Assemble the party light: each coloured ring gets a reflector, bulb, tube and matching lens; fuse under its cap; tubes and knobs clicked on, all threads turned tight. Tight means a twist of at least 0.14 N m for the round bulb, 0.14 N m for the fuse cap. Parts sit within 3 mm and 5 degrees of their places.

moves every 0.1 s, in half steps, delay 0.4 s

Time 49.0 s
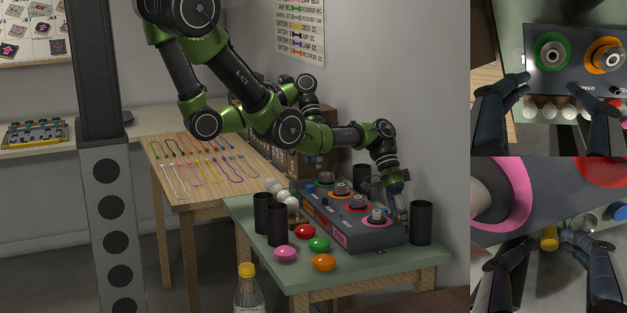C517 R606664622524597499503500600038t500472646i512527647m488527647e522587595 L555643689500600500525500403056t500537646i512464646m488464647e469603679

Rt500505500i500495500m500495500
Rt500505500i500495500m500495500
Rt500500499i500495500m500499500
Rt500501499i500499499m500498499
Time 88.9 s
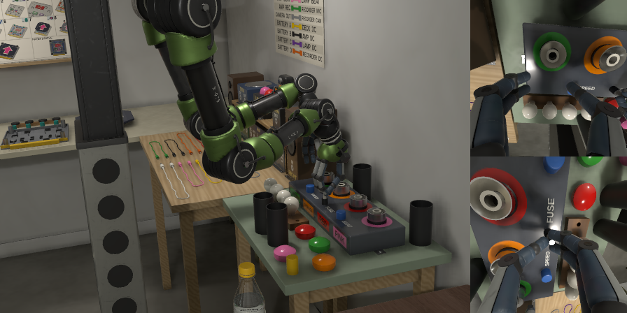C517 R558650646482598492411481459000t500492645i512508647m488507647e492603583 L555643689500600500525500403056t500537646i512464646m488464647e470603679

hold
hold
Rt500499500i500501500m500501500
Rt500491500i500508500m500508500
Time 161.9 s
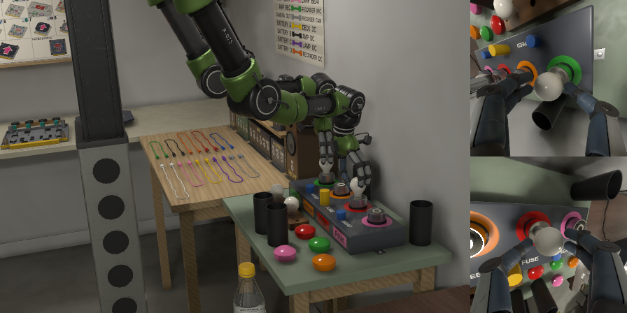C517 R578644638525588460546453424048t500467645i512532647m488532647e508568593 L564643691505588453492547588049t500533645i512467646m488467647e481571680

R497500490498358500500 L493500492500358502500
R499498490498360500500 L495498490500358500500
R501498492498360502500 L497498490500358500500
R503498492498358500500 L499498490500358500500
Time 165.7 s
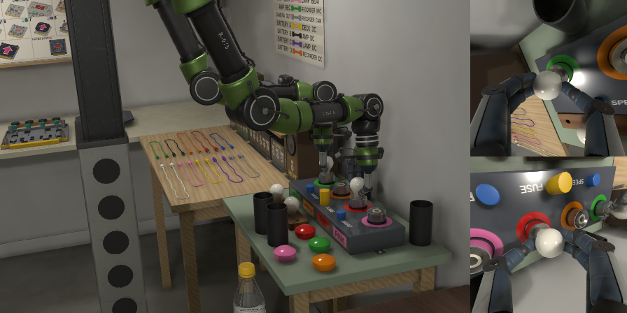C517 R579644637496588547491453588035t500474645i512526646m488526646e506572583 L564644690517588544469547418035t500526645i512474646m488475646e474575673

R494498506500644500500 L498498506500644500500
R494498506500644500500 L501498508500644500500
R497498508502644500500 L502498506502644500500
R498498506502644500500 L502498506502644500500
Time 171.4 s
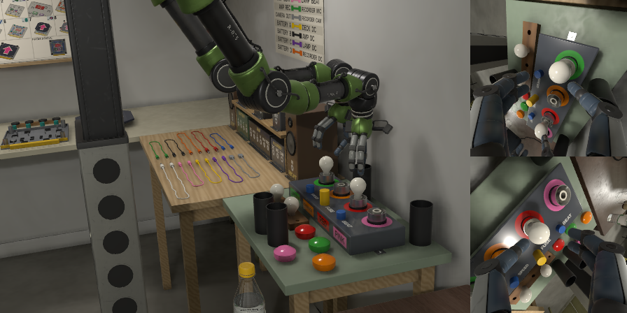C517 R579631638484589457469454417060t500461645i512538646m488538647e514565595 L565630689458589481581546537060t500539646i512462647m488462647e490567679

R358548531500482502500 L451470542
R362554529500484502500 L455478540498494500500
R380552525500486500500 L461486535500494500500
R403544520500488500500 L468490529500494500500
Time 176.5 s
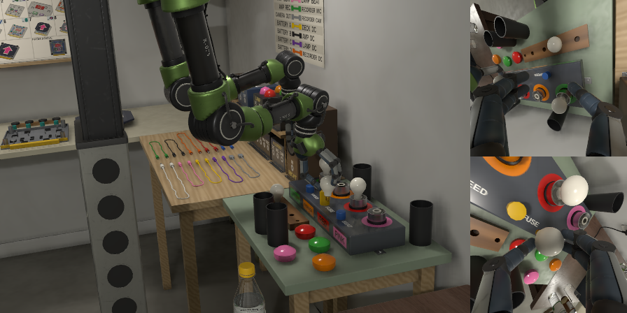C517 R558639630542588479579453461036t500473645i512527646m488525646e486578576 L537626691500588453501547588060t500539646i512462647m488462647e456579675

R579504438498388502500 L455558459500406502500
R564508449496408502500 L463550467500424500500
R541508465496434502500 L474534478500448500500
R521504482 L485518487500472500500
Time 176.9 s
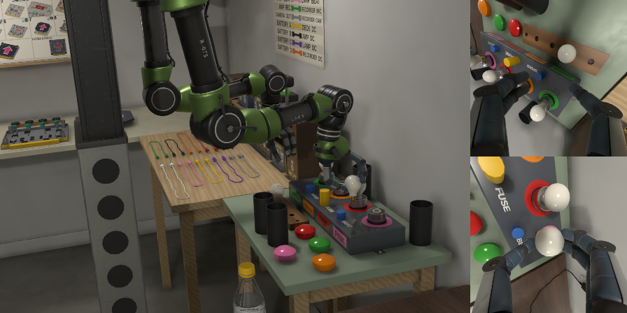C517 R574636619547587514584451524036t500473645i512527646m488525646e488578573 L530635683527588461450547573060t500539646i512462647m488462647e440580670

hold
L496502498
L496500500
hold
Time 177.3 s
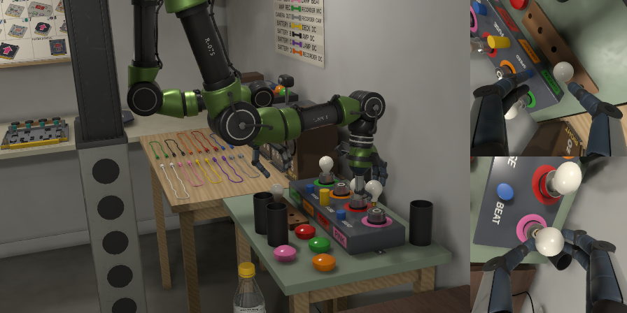C517 R585637611530588536558453566036t500473645i512527646m488525646e497576573 L524644678541588478422547542060t500539646i512462647m488462647e429578669

hold
hold
hold
hold
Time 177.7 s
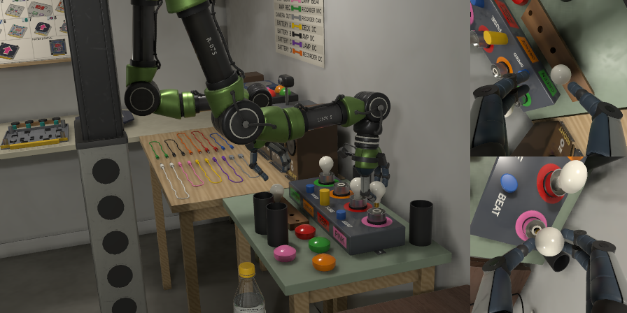C517 R586638610528588538554453570036t500473645i512527646m488525646e498576573 L523645677542589480420547538060t500539646i512462647m488462647e428578669

R498498500
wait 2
L500518500
L500538500
L500556500
L498562500
L498560500
L496554500
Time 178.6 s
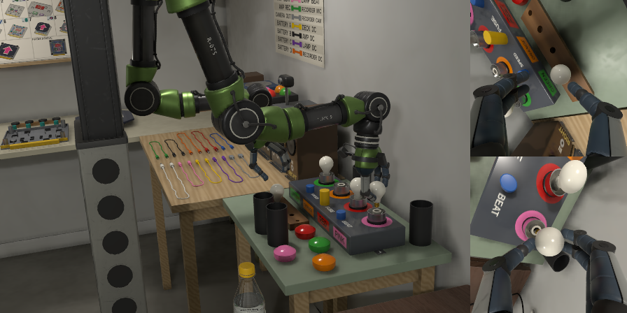C517 R586638610528588538554453570036t500473645i512527646m488525646e498576573 L523645677542588480420547538060t500539646i512462647m488462647e428578669

L498536500
hold
hold
hold
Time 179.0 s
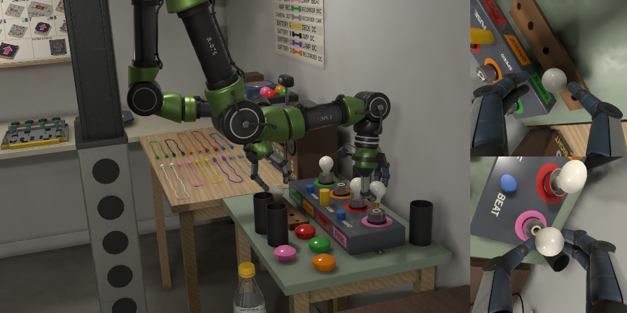C517 R586638610528588538554453570036t500473645i512527646m488525646e498576573 L523655677542589480420547538060t500539646i512462647m488462647e430579669

hold
Lt500495500i500505500m500505500
hold
Lt500495500i500505500m500505500
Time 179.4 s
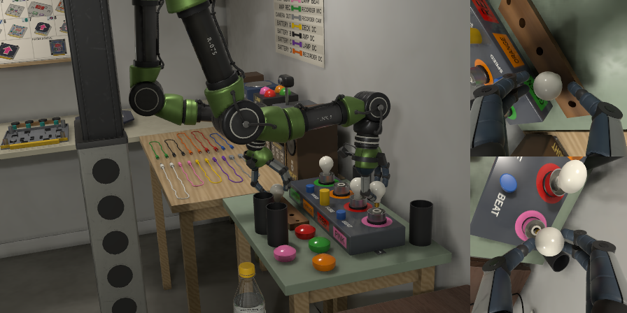C517 R586638610528588538554453570036t500473645i512527646m488525646e498576573 L523660677542588480420547538060t500539646i512462647m488462647e431579669

Lt500495500i500506500m500505500
Lt500495500i500506500m500505500
Lt500495500i500506500m500505500
Lt500495500i500506500m500505500
Lt500495500i500506500m500505500
Lt500495500i500506500m500505500
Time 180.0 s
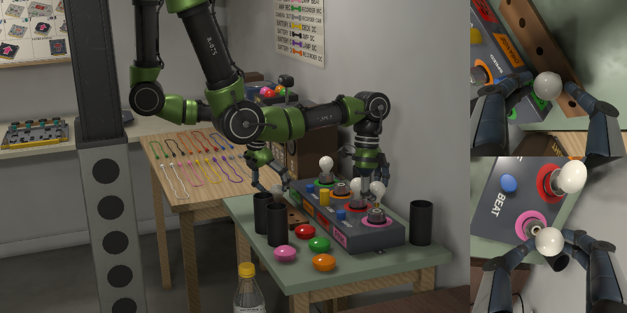C517 R586638610528588538554453570036t500473645i512527646m488525646e498576573 L523660677542589480420547538047t500533646i512468647m488468647e431579669

Lt500500499i500501500m500502500
Lt500496499i500504499m500502499
Lt500493498i500506498m500505499
Lt500490497i500508497m500506498
hold
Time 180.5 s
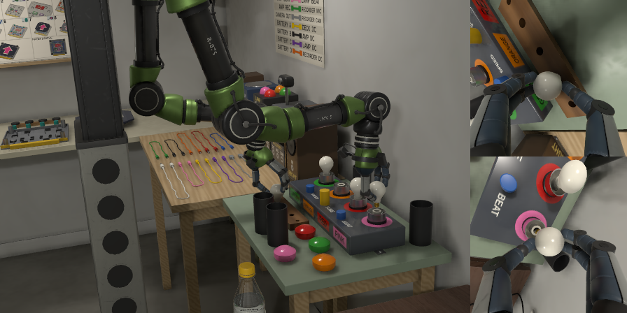C517 R586638610528588538554453570036t500473645i512527646m488525646e498576573 L523660677542588480420547538037t500528646i512474647m488473647e431579669

L498484498498498500500m500507498
L500456498500496500500t500491498i500508498
L512432495500476500500
L531418488502444500500
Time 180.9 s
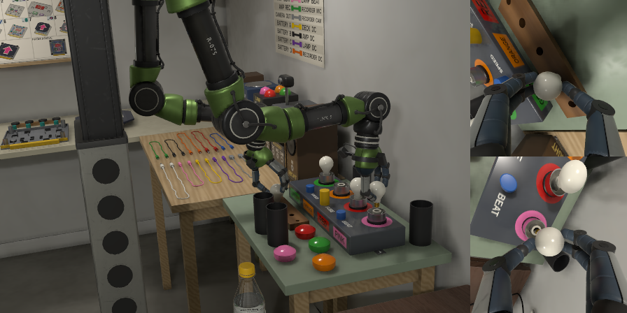C517 R586638610528588538554453570036t500473645i512527646m488525646e498576573 L523660677542589480420547538036t500527645i512475647m488474647e431579669

L549420482500412500500
L562428477500390502500
R500500500 L566442475500380502500
L568454475498376504500
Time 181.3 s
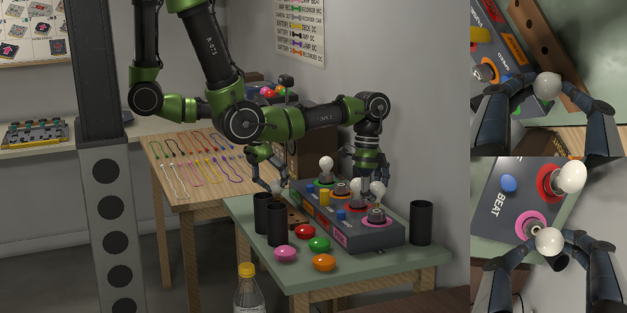C517 R586638610528588538554453570036t500473645i512527646m488525646e498576573 L524654677543588482419547535035t500527645i512475647m488474646e430579669

L568464477498374504500
L568472477496372504500
L568478477496372502500
L568482477498372500500
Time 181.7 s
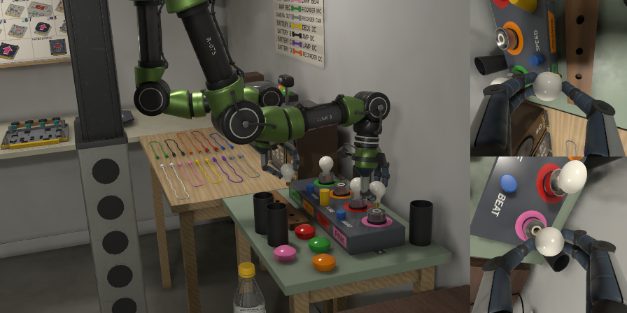C517 R586638610528588537554453570036t500473645i512527646m488525646e498576573 L534642675546589509413546486035t500527645i512475647m488474646e437579671

L570486477498374498500
L571490479500374498500
L571494479500374498500
L571496480502372500500
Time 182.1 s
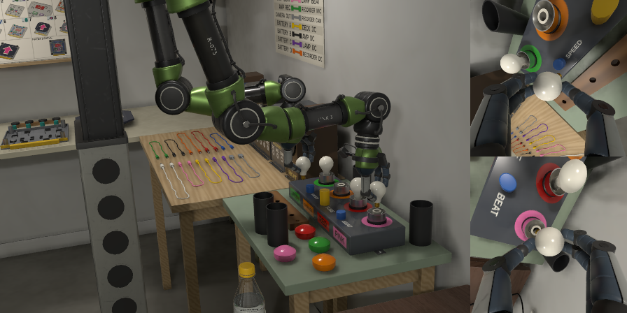C517 R586638610528588537554453570036t500473645i512527646m488525646e498576573 L545637671527590536444544430035t500527645i512475647m488474646e454579670

L571500480502374500500
L569504483504376500500
L561506485502388500500
L549506488502406498500
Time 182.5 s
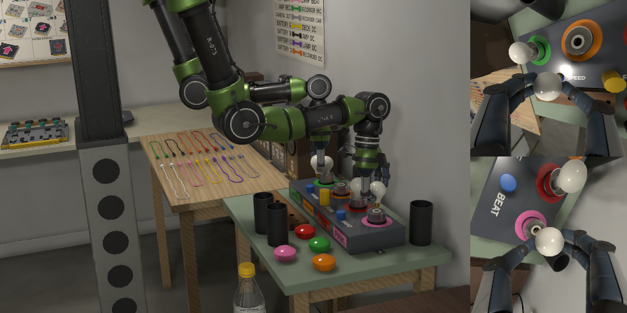C517 R586638610528588537554453570036t500473645i512527646m488525646e498576573 L557636668496589545506545411035t500527645i512475647m488474646e472575668

L533506491500434498500
L518502495500464498500
hold
hold
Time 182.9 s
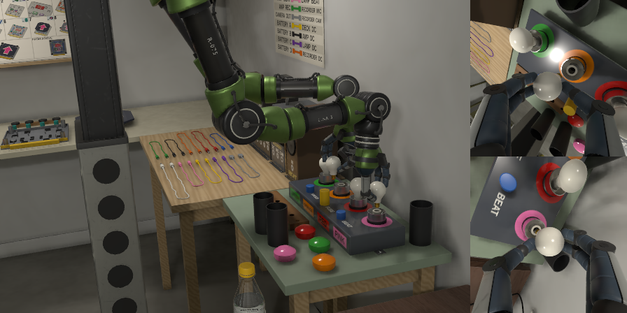C517 R586638610528588537554453570036t500473645i512527646m488525646e498576573 L568636665466588533562547438035t500527645i512475647m488474646e491567666

hold
hold
hold
hold
